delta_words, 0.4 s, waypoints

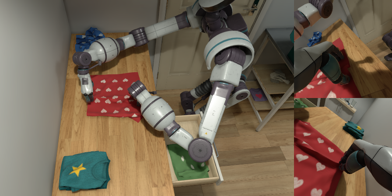R -283 1165 885, 0 100 0, 12 0 -99, 0, tips 23 46 154, 30 62 155, 11 61 155. L 4 1199 928, 0 100 1, 15 1 -99, 75, tips 21 -10 153, 30 -105 155, 5 -106 155. Base. Camera 2019, 4 79 61, 100 -5 0

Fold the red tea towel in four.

R left 1t503537483i498475488m497489494 L down 3 tipaway 0 close 25t500487500i500513500m500515500 B500500500
